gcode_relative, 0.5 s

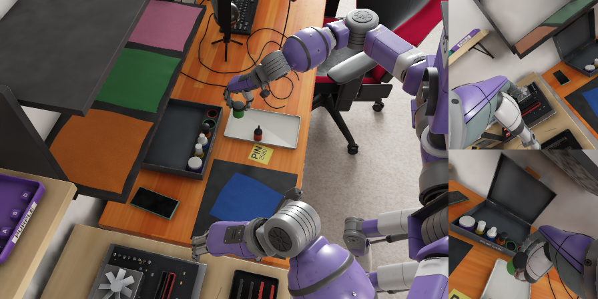R 602 -255 149, -1 1 -100, 99 -16 -1, 33, tips 15 23 124, 24 71 125, 6 71 125, -10 42 56. L 509 315 362, 0 0 -100, -100 0 0, 96, tips 15 12 123, 21 -106 124, 4 -106 125, -13 -107 122. Base. Camera 447 596 1128, 14 -56 -82, -97 -22 -1

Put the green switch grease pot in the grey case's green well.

T1 G91 G1 X87.7 Y3.7 Z-15.2 A0.1 B0.0 C8.3 S18.0
